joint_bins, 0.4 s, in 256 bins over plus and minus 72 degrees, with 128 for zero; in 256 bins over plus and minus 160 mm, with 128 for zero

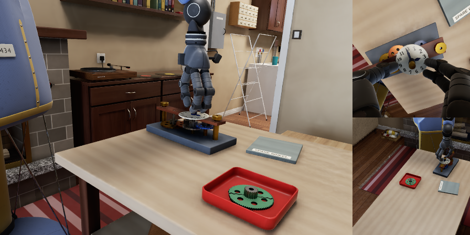R joints 123 20 -122 101 -65 26 -131, 768 -49 109, 1 0 -100, 50 -87 0, 59, tips 0 -41 167, 15 40 169, -15 40 169. Torso joints 512. Camera 845 -823 278, -15 95 -26, 98 17 4

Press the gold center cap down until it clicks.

130 128 129 128 127 130 127 100 128 127 129 128 128 128 128 128 128 128
